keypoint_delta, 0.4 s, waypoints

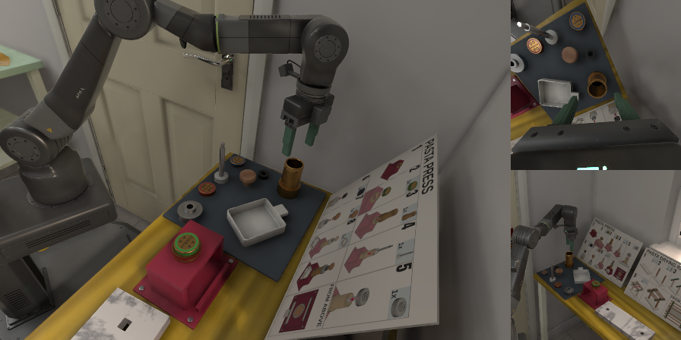R 139 357 544, 0 100 -1, 76 1 65, 68. Base. Camera 515, 7 63 77, 99 -11 0

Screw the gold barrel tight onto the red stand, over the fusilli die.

R501580502505501496496500506 B500500500
